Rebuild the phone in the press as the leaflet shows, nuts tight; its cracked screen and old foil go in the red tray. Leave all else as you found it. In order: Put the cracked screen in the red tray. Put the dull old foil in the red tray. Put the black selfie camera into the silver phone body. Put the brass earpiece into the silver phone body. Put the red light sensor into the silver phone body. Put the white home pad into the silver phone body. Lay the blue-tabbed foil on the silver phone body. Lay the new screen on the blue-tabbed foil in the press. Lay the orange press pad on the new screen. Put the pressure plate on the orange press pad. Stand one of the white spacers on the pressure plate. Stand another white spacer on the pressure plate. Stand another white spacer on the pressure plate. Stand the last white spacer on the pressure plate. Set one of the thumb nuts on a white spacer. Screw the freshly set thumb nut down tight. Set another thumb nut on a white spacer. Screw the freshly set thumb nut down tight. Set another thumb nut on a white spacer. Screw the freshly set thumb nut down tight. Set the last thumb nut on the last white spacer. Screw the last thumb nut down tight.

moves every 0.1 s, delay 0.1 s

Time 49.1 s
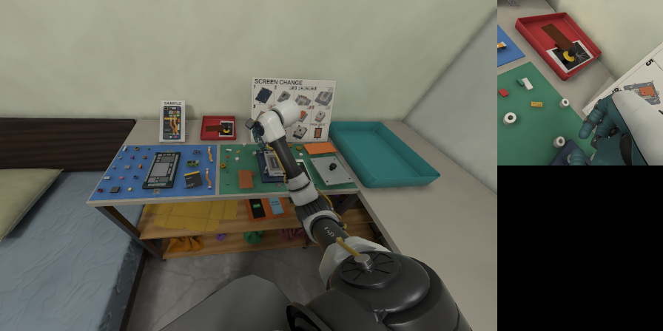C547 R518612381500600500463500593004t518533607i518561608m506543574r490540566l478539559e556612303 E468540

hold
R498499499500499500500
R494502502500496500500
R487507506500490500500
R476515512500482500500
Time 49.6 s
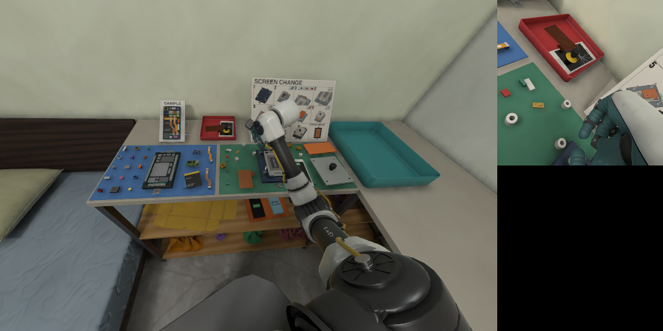C547 R516613382500600500460500592004t518533607i518561608m506543574r490540566l478539559e555612303 E468540

R468521516500475500500
R463524519501472500500
R464523518501473500500
R471518514501479500500
R481511509501486501500
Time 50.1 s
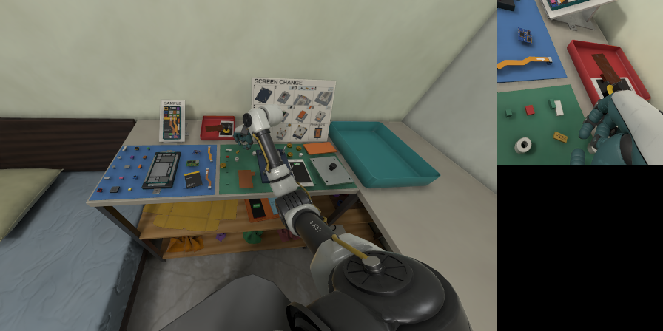C547 R500624391501600499425501566004t518533607i518561608m506543574r490540566l478539559e541610308 E468540

R491504503501492501500
hold
hold
R500498499
hold
R500501497500501499500
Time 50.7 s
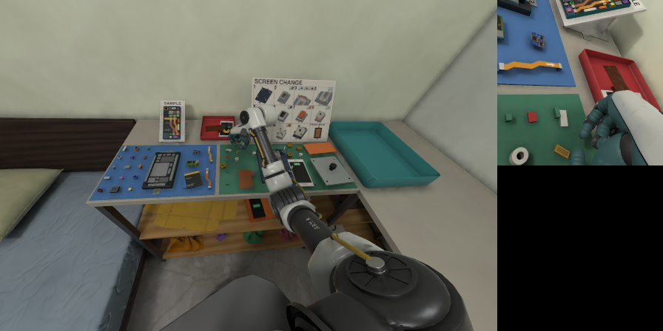C547 R497627393500600500419500558004t518533607i518561608m506543574r490540566l478539559e537608310 E468540

R501506493500502499500
R501511491500503500500
R501512493
R500508496500501500500
hold
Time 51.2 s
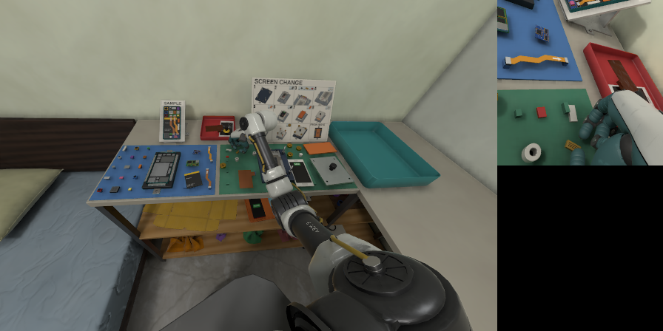C547 R497631391500600500420500561004t518533607i518561608m506543574r490540566l478539559e538611307 E468540

hold
hold
Rt500505500i501495500
hold
Ri501495500
Ri500495500
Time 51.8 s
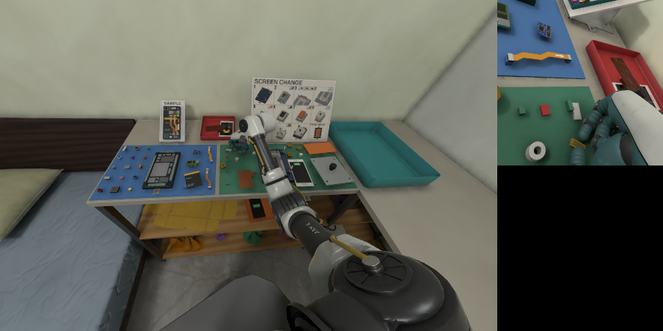C547 R497632391500600500421500561000t518536607i519558608m506543574r490540566l478539559e538611306 E468540

R500499499t500498499i500498499
Rt500500498i500497498m500500497r500501498l501500498
Rr500500497
Rt501503499i501497499m500500497l501500497
Rm500500497r500500497
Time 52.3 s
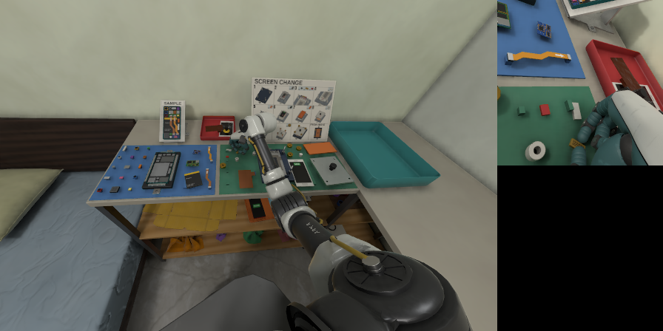C547 R497632391500600500421500561000t517535606i519555608m506544572r490540564l479539558e538611306 E468540

Rm500500497r500500497l500500498
Rm500500497l500500498
R499498498m500500497r500501498l500501498
R499493498
R500487499
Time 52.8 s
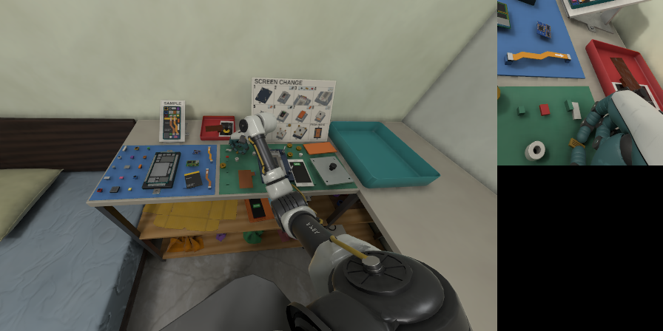C547 R497632391500600500421500561000t518536606i519555608m507544568r491540561l479540555e538611306 E468540

R500473499t500504498i500497498r499501499l500501499
R503463499500503500500
R517460497501511500500
R534465495501521499500
R548476493501529498500
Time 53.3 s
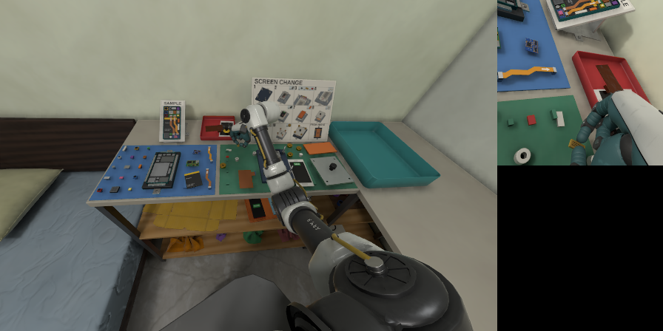C547 R500619391500600500425500566000t518536606i519555608m507544567r490541559l478541554e540608309 E468540

R553486493501533498500
R555494494501534498500
R553499494501533498500
R545511494501528498500
R535522495500522498500
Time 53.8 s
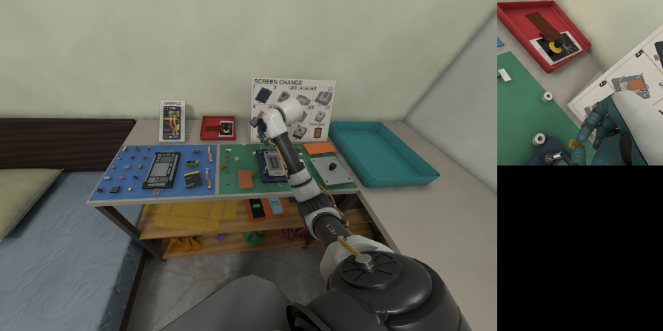C547 R526613388504600501471500596000t518536606i519555608m507544567r490541559l478541553e560610304 E468540

R520525497500513499500
R507520498
R500511499
hold
hold
